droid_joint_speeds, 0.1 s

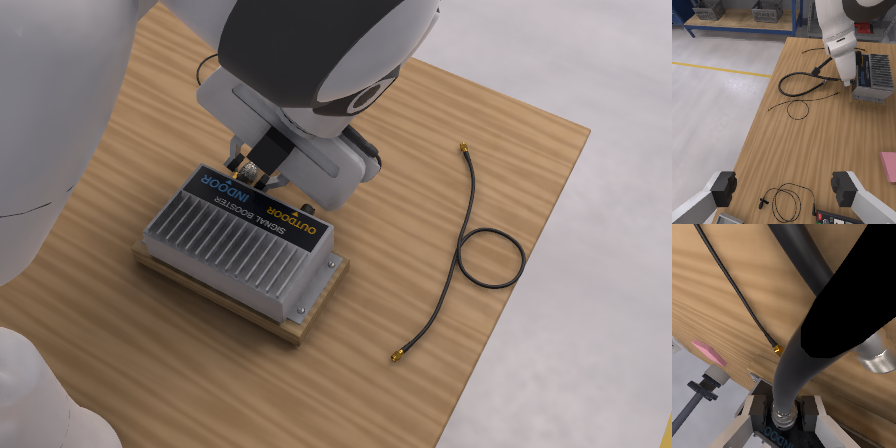R joints -48 31 43 138 -1 51 -15, 430 -309 847, -50 37 -78, 9 -88 -47, 28. L joints 34 -4 1 139 88 21 64, 513 51 1084, 33 -67 -66, -93 -36 -9, 80. Camera 31 -690 1553, 47 31 -83, 58 -82 2

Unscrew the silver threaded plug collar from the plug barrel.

[1.31, -0.43, -0.71, 0.09, -1.15, -0.09, 1.97, 0.65, 0.00, 0.00, 0.00, 0.00, 0.00, 0.00, 0.00, 0.00]
